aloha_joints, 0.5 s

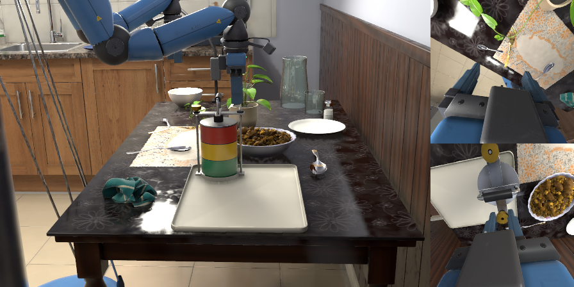R joints 2 17 91 0 -108 -160, 536 -231 223, 0 1 -100, 38 93 1, 26. L joints 16 18 96 0 -115 -16, 515 343 261, 0 0 -100, 0 -100 0, 94. Torso joints 814. Base. Camera 45 -1526 525, 30 91 -29, 95 -32 -3
[0.286, 0.320, 1.682, 0.000, -2.001, -0.286, 1.00, 0.039, 0.300, 1.589, 0.008, -1.887, -2.789, 0.28, 0.814, 0.000, 0.000, 0.000]

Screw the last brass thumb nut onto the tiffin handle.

[0.285, 0.320, 1.682, 0.000, -2.002, -0.286, 1.00, 0.043, 0.318, 1.536, 0.003, -1.853, -2.792, 0.00, 0.814, 0.000, 0.000, 0.000]
